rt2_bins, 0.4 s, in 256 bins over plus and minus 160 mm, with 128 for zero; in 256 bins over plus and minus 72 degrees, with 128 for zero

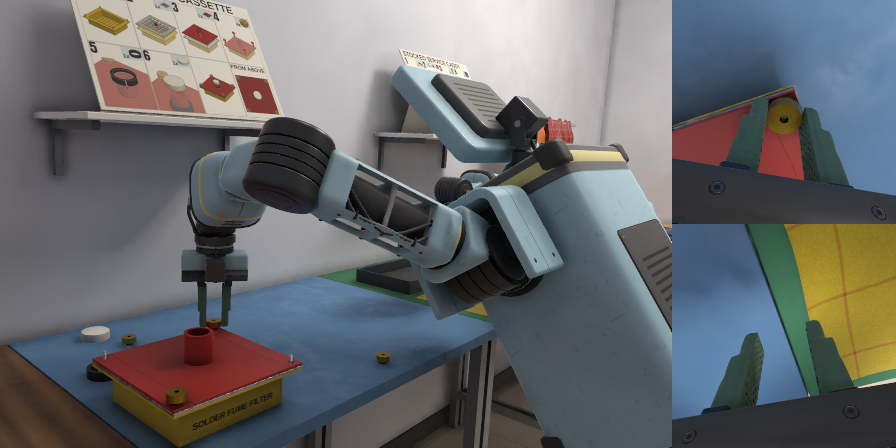R 397 -199 91, 0 -1 -100, -9 -100 1, 35. L 490 437 90, -1 2 -100, -55 -84 -1, 27. Base. Camera -293 997 410, 66 -74 -15, -74 -67 4

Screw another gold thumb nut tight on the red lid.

0 128 128 128 128 128 128 173 128 128 128 128 128 67 207 128 128 128
